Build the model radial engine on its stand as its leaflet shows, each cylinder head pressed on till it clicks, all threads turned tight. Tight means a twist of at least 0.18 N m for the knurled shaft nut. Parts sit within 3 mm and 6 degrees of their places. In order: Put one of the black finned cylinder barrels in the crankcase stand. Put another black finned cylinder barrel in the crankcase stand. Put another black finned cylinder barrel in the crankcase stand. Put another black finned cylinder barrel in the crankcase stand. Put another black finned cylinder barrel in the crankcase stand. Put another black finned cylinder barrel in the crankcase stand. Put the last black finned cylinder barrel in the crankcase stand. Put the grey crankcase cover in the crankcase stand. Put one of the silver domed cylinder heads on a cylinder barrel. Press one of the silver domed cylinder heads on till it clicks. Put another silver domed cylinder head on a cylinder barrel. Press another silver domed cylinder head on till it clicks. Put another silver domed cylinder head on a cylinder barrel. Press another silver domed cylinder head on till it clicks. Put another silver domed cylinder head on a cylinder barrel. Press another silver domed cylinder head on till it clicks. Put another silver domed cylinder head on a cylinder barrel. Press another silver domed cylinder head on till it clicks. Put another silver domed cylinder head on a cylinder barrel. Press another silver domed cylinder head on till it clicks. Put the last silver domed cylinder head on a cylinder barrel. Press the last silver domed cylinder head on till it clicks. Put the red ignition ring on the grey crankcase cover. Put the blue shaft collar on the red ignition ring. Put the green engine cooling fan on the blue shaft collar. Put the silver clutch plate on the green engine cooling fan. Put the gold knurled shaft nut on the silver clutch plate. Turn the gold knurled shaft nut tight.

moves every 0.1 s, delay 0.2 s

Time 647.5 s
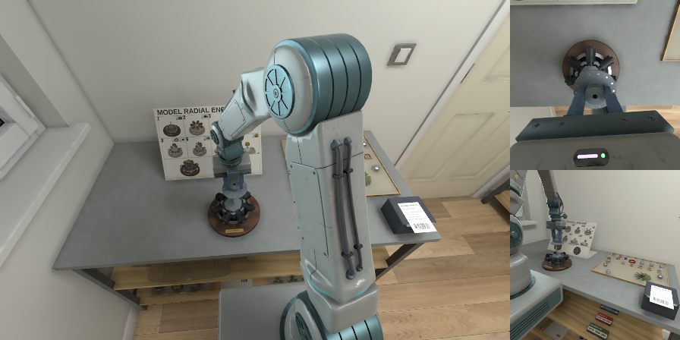C547 R484650371501600500599499516034e518530316 E495548

hold
R500500500
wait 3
R500501501
R499503502
R499506502
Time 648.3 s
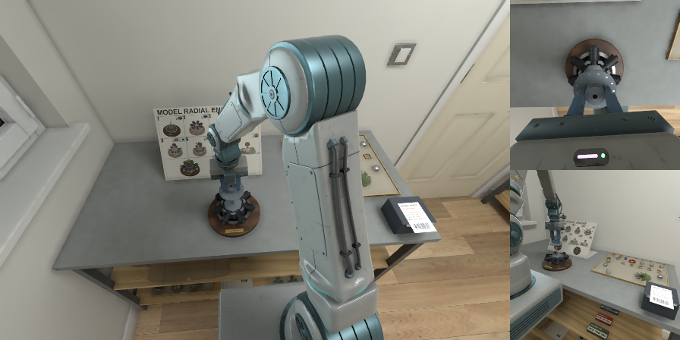C547 R483651370500600500599500515034e518530316 E495548

R499508501
R499509500
R500510500
R500508500
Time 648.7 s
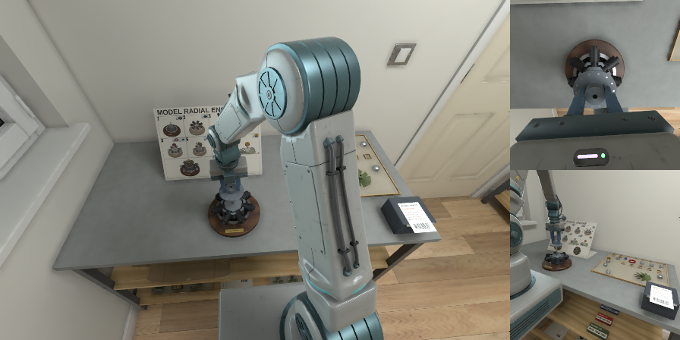C547 R482653371500600500599500515034e517531318 E495548

R500506500
hold
hold
hold
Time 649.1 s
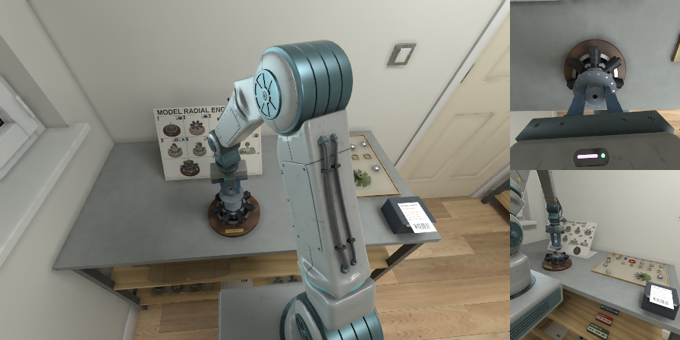C547 R482656371500600500599500515034e516532320 E495548

R500505500
R500513500
R500523500
R500528500
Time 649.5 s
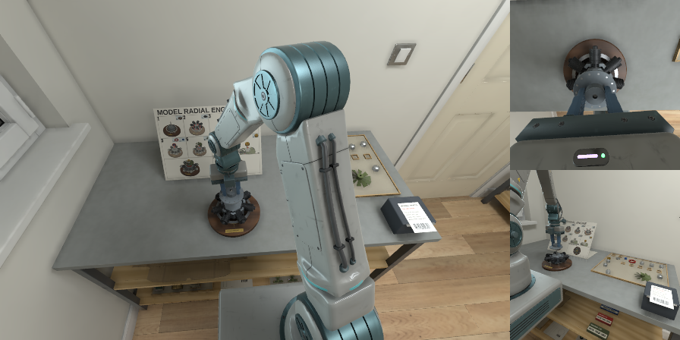C547 R482658371500600500599500515034e515533321 E495548

R500527500
R500522500
R500513500500500500500
R499506500
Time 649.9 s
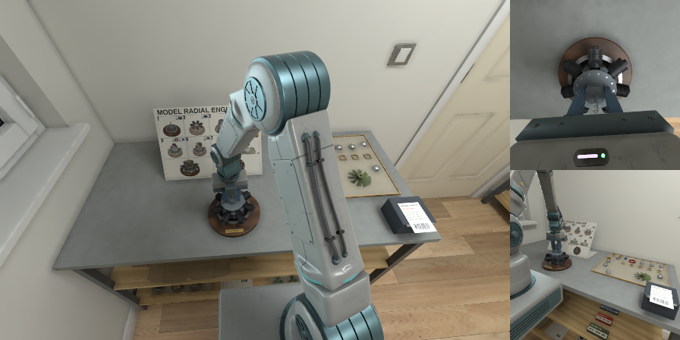C547 R482669371500600500599500515034e512539327 E495548

R499502500
hold
hold
R500500500500500500510
hold
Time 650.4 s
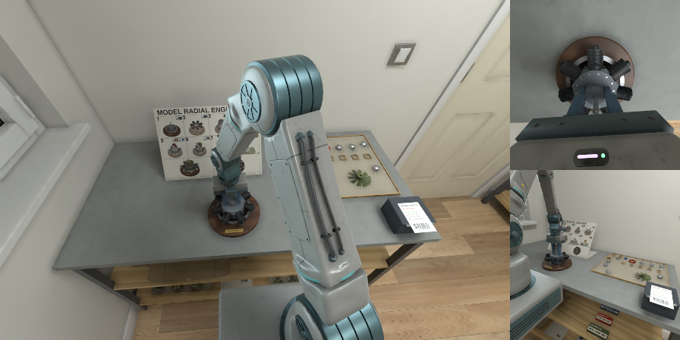C547 R482671371500600500599500515034e511540328 E495548

hold
R500500500
R500497500
R500492500
R501479500
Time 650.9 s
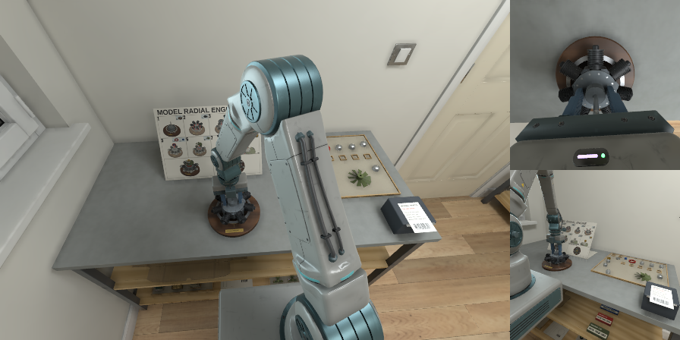C547 R482671371500600500599500515044e511540328 E495548

R502464500
R506451503501501500500
R513447508503503501500
R524450515506505501497
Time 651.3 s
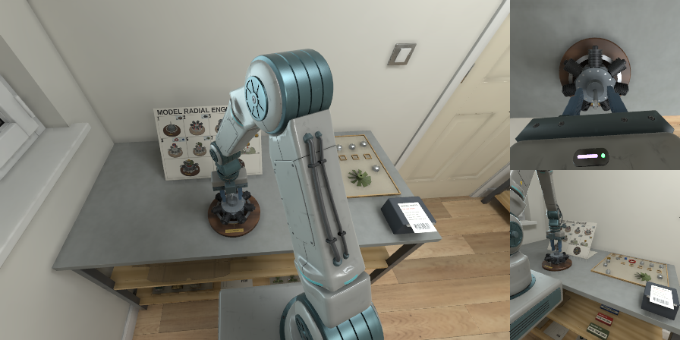C547 R482660371500600500599500515044e515533321 E495548

R535457522508506501500
R544469528509507500500
R549481532509507500500
R553491534509507500500
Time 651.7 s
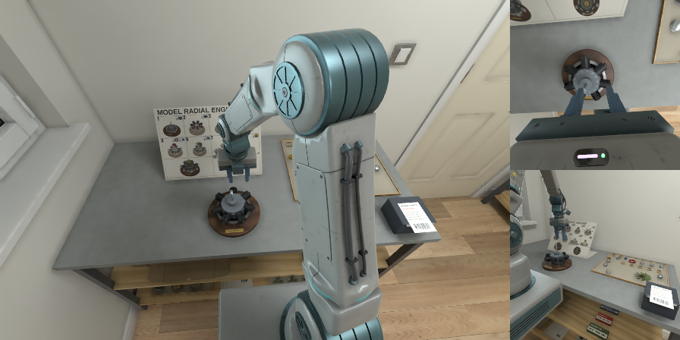C547 R491643377499600507600500509041e522526312 E495548

R555496535509506500500
R557499535509506500500
R556500536509506500500
R556499536509507499500
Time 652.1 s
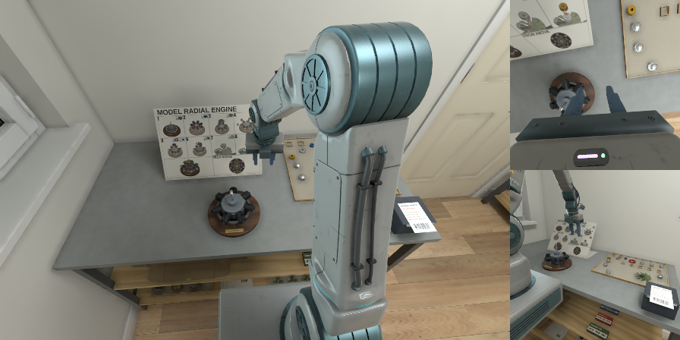C547 R513637390500598520600500499041e529525310 E495548

R557499536509506499500
R557499535509506499500
R557499535509506499500
R556499535508507499500
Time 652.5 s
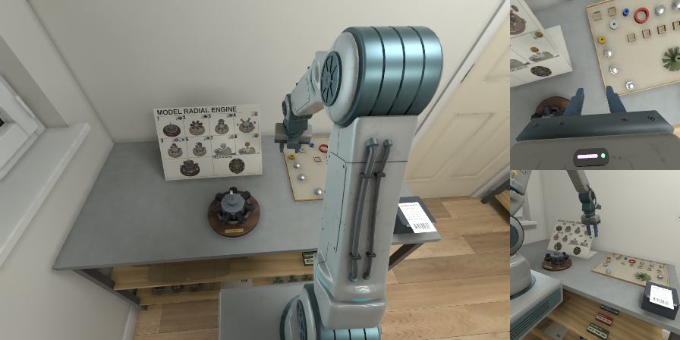C547 R536637405503595532600500491041e536527315 E495548

R557498536508507498500
R557498536509506498500
R557498535509506498500
R557498535509506498500
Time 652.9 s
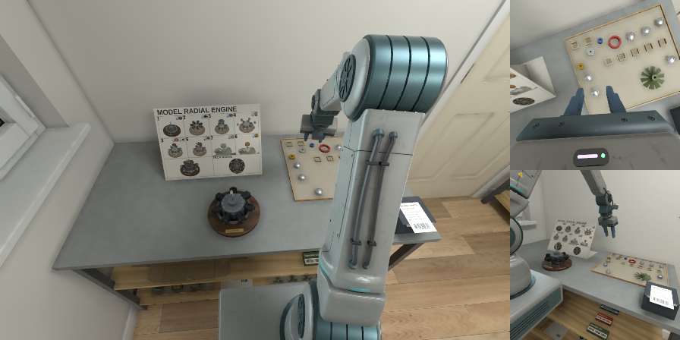C547 R560637419508591542598500481041e544532323 E495548

R557499535509506498500
R557499535509506498500
R557498535509507497500
R556499534508507497500
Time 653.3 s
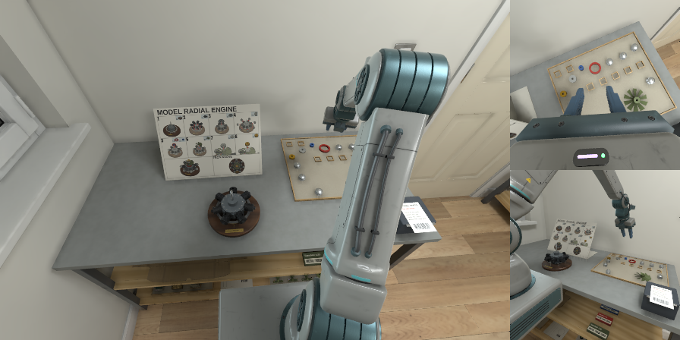C547 R584636434515584551596500473041e554539331 E495548

R553501533508506497500
R545508528507505497500
R533518520506504498500
R519529513504502499500
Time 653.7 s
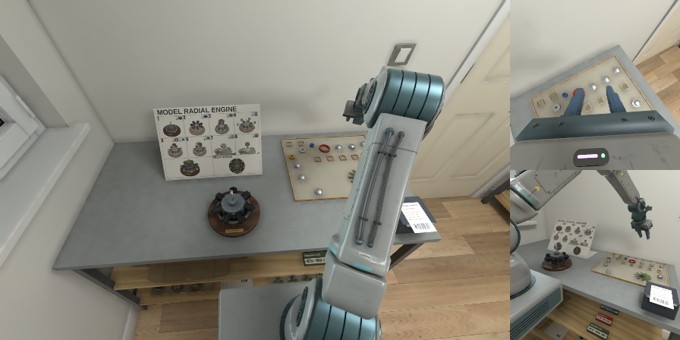C547 R607636447523578559593500464041e564550339 E495548

R511536508503501499500
R507539506502501499500
R506539506
R507540505501501499500
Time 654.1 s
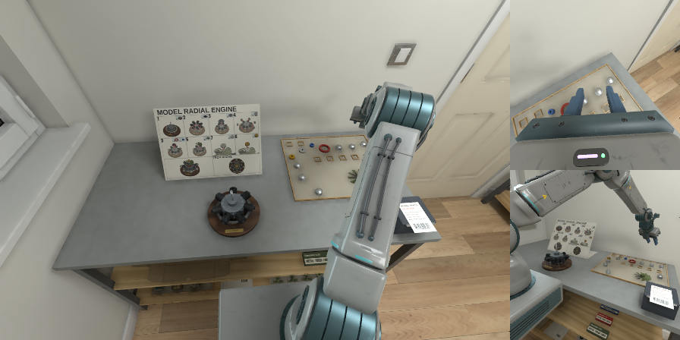C547 R617647453527574562592500461041e569561345 E495548

R508541504502502499500
R506539505
R506537505502501500500
R506531504
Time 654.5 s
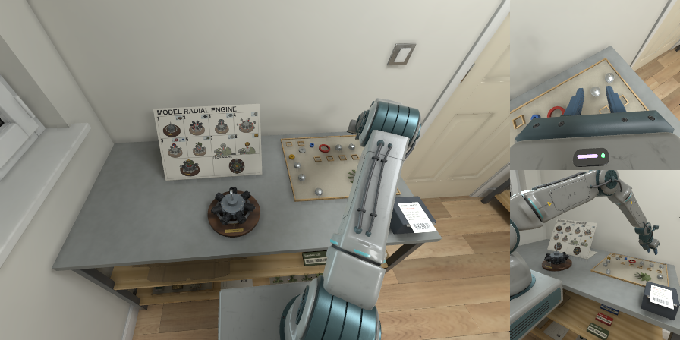C547 R621666456529572563591500459041e572576352 E495548

R505523502
R502512501
R501505500
hold
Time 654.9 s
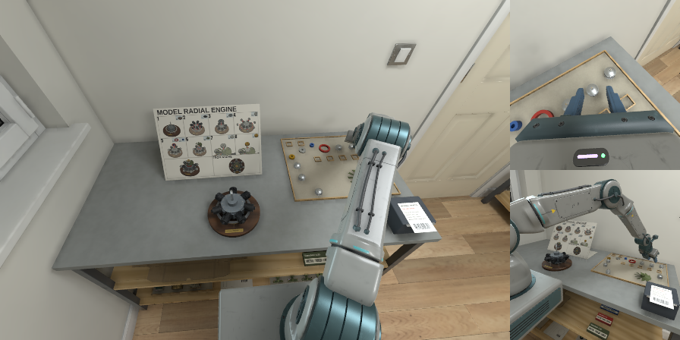C547 R623677457529571564591500458041e574584354 E495548

hold
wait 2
R499504504500501499500
R499509508
R499516512500500500500
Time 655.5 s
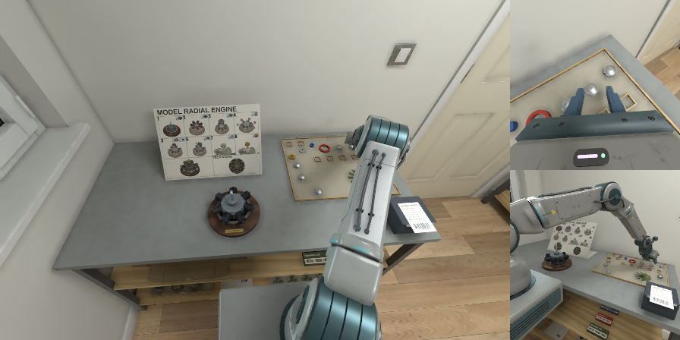C547 R623678457529571564591500458041e575584354 E495548

R502518513
R503517510
R501511507
R501504503
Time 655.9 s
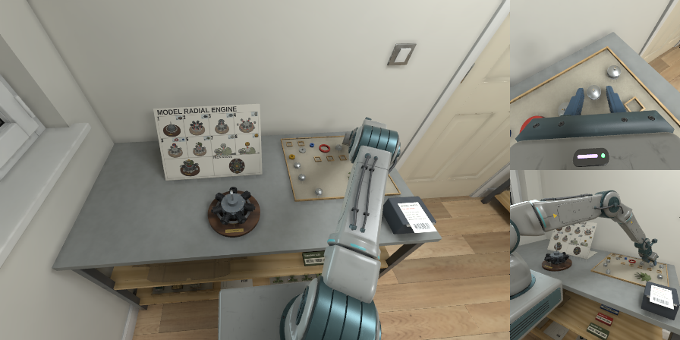C547 R623684461530571564591500458041e573592357 E495548

hold
hold
R500500500500500500460
R500500500500500500460
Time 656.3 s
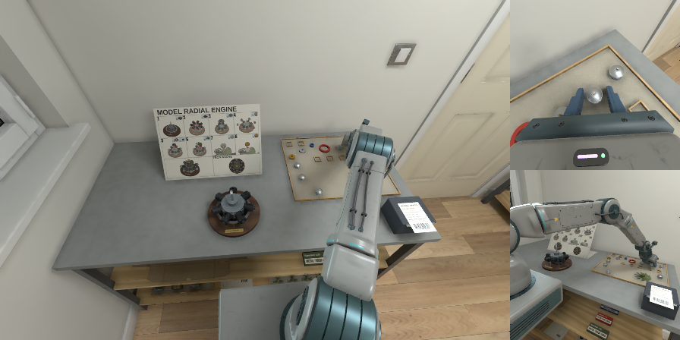C547 R623687463530571564591500458041e574597358 E495548

R500500499500500500471
hold
R500499500
hold
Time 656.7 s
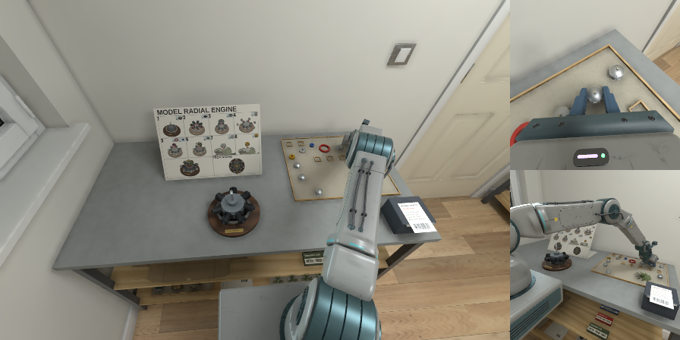C547 R623687463530571564591500458029e574597358 E495548

hold
hold
R500498500
R499494499
R495487497498501501500
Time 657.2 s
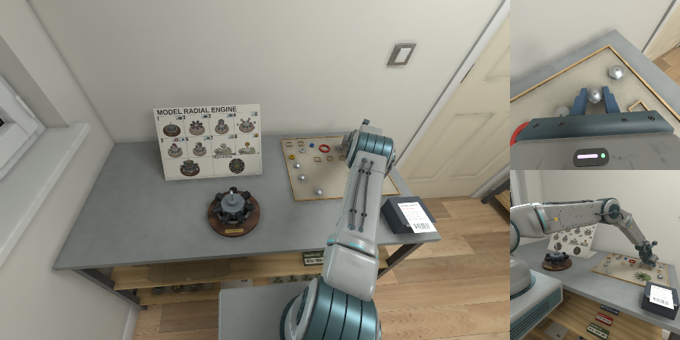C547 R623687463530571564591500458029e574597358 E495548

R489480493495502502500
R477475485490503505500
R466475477485504507500
R456481470482505509500e473462497
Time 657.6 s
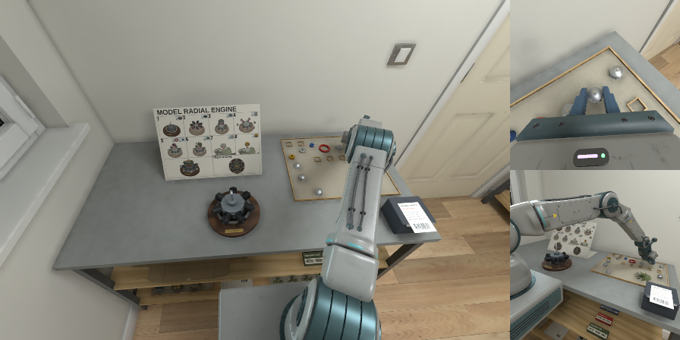C547 R620681461529574560590500456029e571591358 E495548

R449489466481505510500e474467496
R446495464481505510500
R445499464481505510500
R444501464481505511500
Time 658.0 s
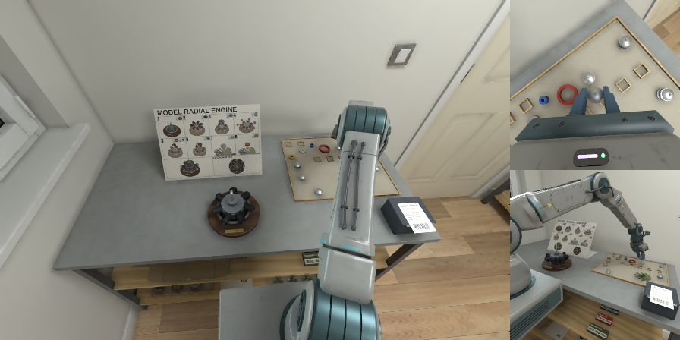C547 R599674447521591536587500450029e558573356 E495548

R444501464482505511500
R443500464483505511500
R442500464483505511500
R442501464483505512500
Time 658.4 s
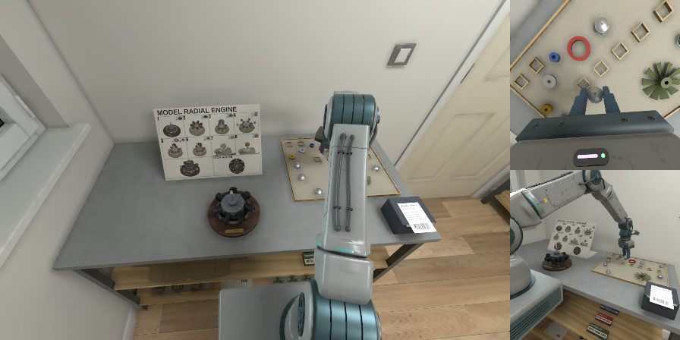C547 R579674435510598515583500445029e551568355 E495548

R442500465483505512500
R443499464483505513500
R442499464483505513500
R443498465484505513500
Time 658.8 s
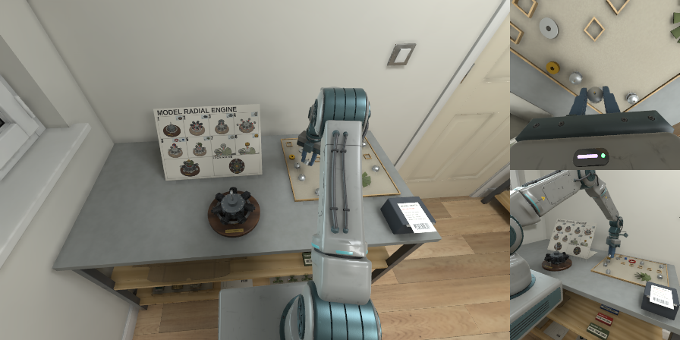C547 R556673420494599492579500439029e545564354 E495548

R442498465484504513500
R442497465485504514500
R442498465485505514500
R444499467485505514500
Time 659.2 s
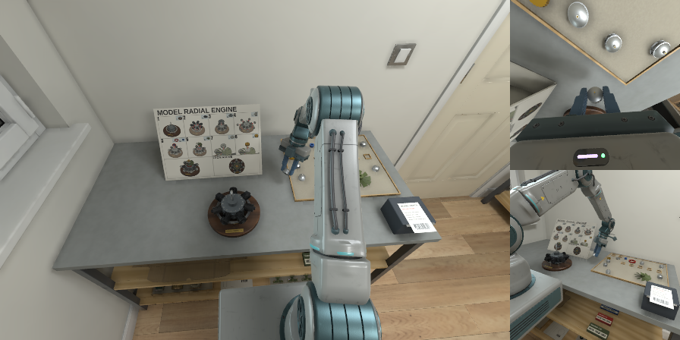C547 R532673406475593472575500434029e542563353 E495548

R448501469486504513500
R455505474488504512500
R463507479490504510500
R475508486493503507500
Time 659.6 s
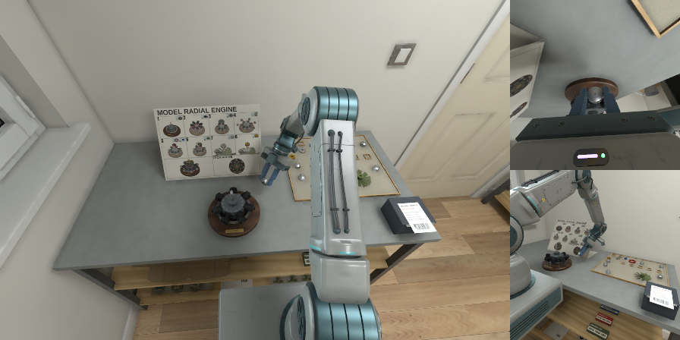C547 R508673392455578456570500429029e539565354 E495548

R485506492496501504500
R494503496
R498501498500500501500
R500500500
